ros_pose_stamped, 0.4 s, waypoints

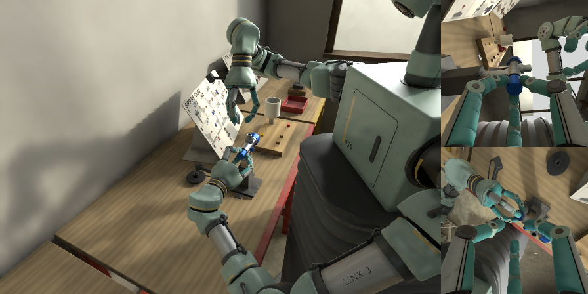R 360 -227 283, 10 37 -92, -45 -81 -38, 38, tips 0 -27 146, 23 14 146, -23 13 147. L 357 -191 166, -48 -88 -1, 34 -19 92, 20, tips 0 18 145, 15 -10 146, -16 -10 146. Base. Camera 412 449 644, 1 -82 -57, -100 3 -6
right_pose: {position: {x: 0.3596, y: -0.2271, z: 0.2830}, orientation: {x: -0.951, y: 0.239, z: -0.003, w: 0.198}}
right_gripper: {position: 0.0378}
right_thumb: {thumb_x: 0.0000, thumb_y: -0.0271, thumb_z: 0.1463}
right_index: {index_x: 0.0234, index_y: 0.0136, index_z: 0.1463}
right_middle: {middle_x: -0.0229, middle_y: 0.0134, middle_z: 0.1467}
left_pose: {position: {x: 0.3570, y: -0.1910, z: 0.1657}, orientation: {x: 0.710, y: -0.035, z: -0.305, w: 0.634}}
left_gripper: {position: 0.0202}
left_thumb: {thumb_x: 0.0000, thumb_y: 0.0176, thumb_z: 0.1453}
left_index: {index_x: 0.0149, index_y: -0.0099, index_z: 0.1457}
left_middle: {middle_x: -0.0160, middle_y: -0.0099, middle_z: 0.1456}
base: {forward: 0.0000, left: 0.0000, turn_left: 0.000}

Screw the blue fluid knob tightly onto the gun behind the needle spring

right_pose: {position: {x: 0.3595, y: -0.2270, z: 0.2830}, orientation: {x: -0.951, y: 0.239, z: -0.003, w: 0.198}}
right_gripper: {position: 0.0381}
right_thumb: {thumb_x: 0.0000, thumb_y: -0.0265, thumb_z: 0.1464}
right_index: {index_x: 0.0226, index_y: 0.0130, index_z: 0.1465}
right_middle: {middle_x: -0.0232, middle_y: 0.0136, middle_z: 0.1468}
left_pose: {position: {x: 0.3569, y: -0.1915, z: 0.1655}, orientation: {x: 0.569, y: -0.421, z: 0.094, w: 0.700}}
left_gripper: {position: 0.0051}
left_thumb: {thumb_x: 0.0000, thumb_y: 0.0108, thumb_z: 0.1424}
left_index: {index_x: 0.0001, index_y: -0.0030, index_z: 0.1384}
left_middle: {middle_x: -0.0010, middle_y: -0.0049, middle_z: 0.1386}
base: {forward: -0.0001, left: 0.0000, turn_left: 0.000}
